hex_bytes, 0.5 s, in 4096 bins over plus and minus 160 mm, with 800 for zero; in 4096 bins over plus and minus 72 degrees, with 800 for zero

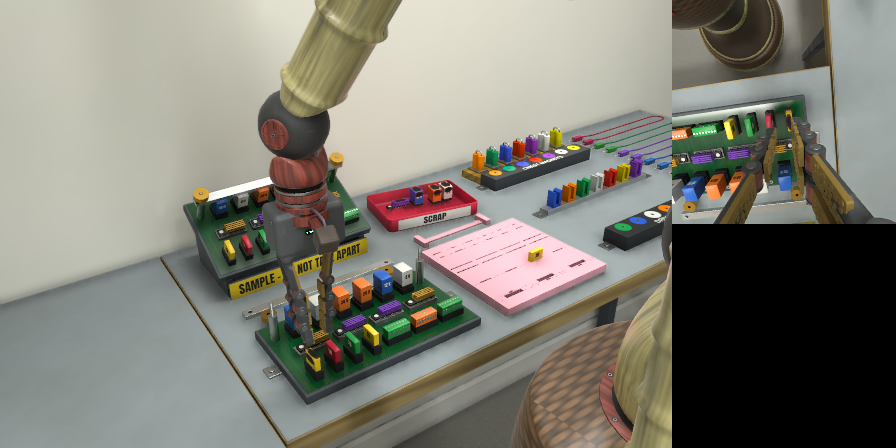R -58 486 662, 1 100 0, -91 1 -41, 19. Base. Camera 589, -3 46 89, 100 6 0

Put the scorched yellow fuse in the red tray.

829842A1780D804791DA6800800800
